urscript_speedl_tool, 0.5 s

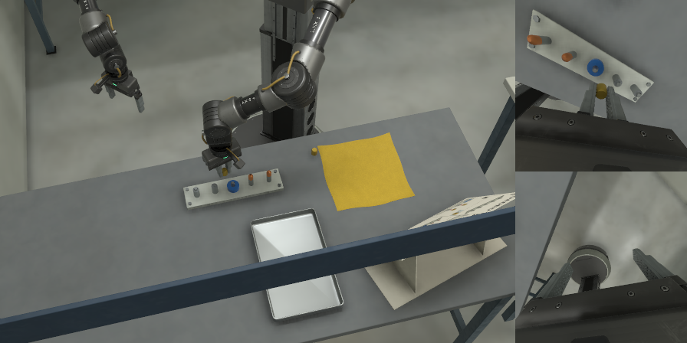R -469 1518 1276, 0 100 0, -86 0 51, 110. L -145 1581 1038, 0 100 1, -88 1 -48, 19. Base. Camera 1690, -2 84 55, 100 3 0

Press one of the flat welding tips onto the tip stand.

speedl(in_tool([0.000, 0.001, 0.000, 0.00, 0.00, 0.00]), a=5) # right
rq_move(0) # right
speedl(in_tool([-0.004, 0.061, 0.043, 0.00, 0.00, 0.00]), a=5) # left
rq_move(255) # left
set_base([0.000, 0.000, 0.000])
